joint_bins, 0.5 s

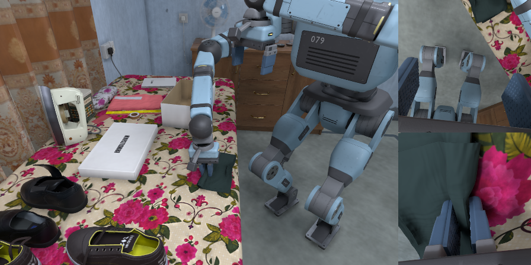R joints 76 12 -101 58 93 -70 6, 704 -66 775, -8 10 -99, 64 -76 -13, 14. L joints 98 13 -83 84 -83 100 -108, 599 -8 1139, 0 0 -100, 0 -100 0, 94. Torso joints 266. Camera 1152 438 1349, -54 -66 -53, -77 63 0

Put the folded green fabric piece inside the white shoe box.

128 129 130 130 126 127 130 20 128 128 128 128 128 128 128 255 128
